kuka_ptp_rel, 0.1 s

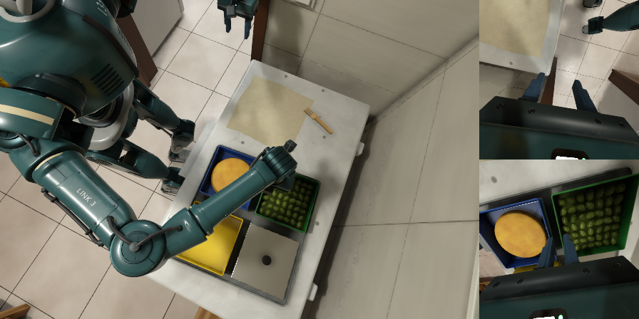R joints 89 38 -97 82 -90 82 -33, 537 -213 109, 1 0 -100, 97 -23 0, 18. L joints 81 62 -70 118 92 -101 -52, 394 259 198, 0 -1 -100, -95 31 -1, 55. Torso joints 437. Base. Camera 461 -358 779, -2 30 -95, 99 11 2

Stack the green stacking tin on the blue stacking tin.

R: PTP_REL {A1 -1.15, A2 0.06, A3 -0.33, A4 -0.40, A5 -0.69, A6 -1.19, A7 0.16}
